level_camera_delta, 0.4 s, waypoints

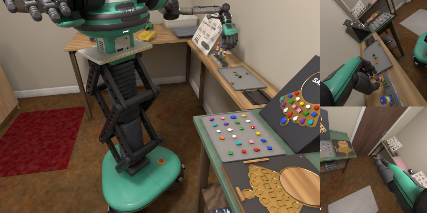R -225 71 418, 0 100 0, 70 0 -72, 30, tips 55 104 74, 27 143 97, 5 153 102, -18 145 97, -40 123 85. L 383 417 1268, 0 100 0, -20 0 98, 25, tips 15 -27 124, 21 -67 125, 4 -67 126, -13 -67 122, -28 -69 110. Base. Camera 1334, -2 55 84, 100 4 0

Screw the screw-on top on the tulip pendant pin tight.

R499500500500500500499t501501500i500500500m500500499r500500500l500501499 L497500500500430500494t500496500i500504500m500504500r501505500l500504500 B500500500
